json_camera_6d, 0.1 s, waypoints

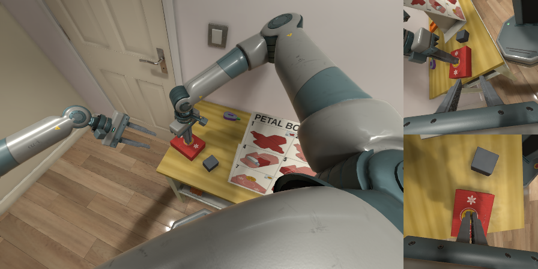R -64 28 718, 1 56 83, -63 65 -43, 5. L -226 24 660, 68 31 66, -44 90 3, 50. Base. Head -22 55. Camera 662, 0 -57 -83
{"right": {"position": [-0.064, 0.028, 0.718], "rotation": [0.777, 0.518, -0.358, -0.630, 0.647, -0.430], "gripper": 0.005}, "left": {"position": [-0.226, 0.024, 0.660], "rotation": [0.584, 0.309, -0.751, -0.439, 0.898, 0.029], "gripper": 0.050}, "base": [0.000, 0.000, 0.000], "head": [-0.389, 0.968]}

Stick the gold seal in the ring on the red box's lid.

{"right": {"position": [-0.063, 0.027, 0.716], "rotation": [0.779, 0.514, -0.359, -0.627, 0.648, -0.432], "gripper": 0.007}, "left": {"position": [-0.226, 0.023, 0.660], "rotation": [0.583, 0.304, -0.754, -0.440, 0.898, 0.023], "gripper": 0.050}, "base": [0.000, 0.000, 0.000], "head": [-0.388, 0.965]}
